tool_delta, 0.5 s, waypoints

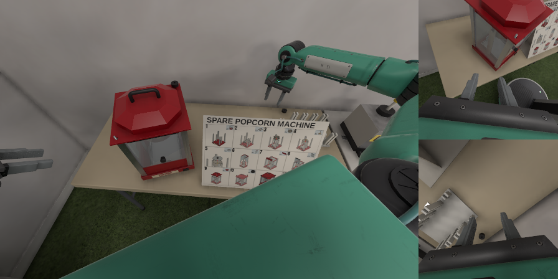R 293 508 595, -2 100 -3, -80 0 59, 50. L -413 356 200, 40 74 54, 80 0 -60, 40. Base. Head -24 54. Camera 673, 0 81 59, 100 0 0

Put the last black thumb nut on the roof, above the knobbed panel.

R428466546498473467500 L438489475526520477500 B500500501
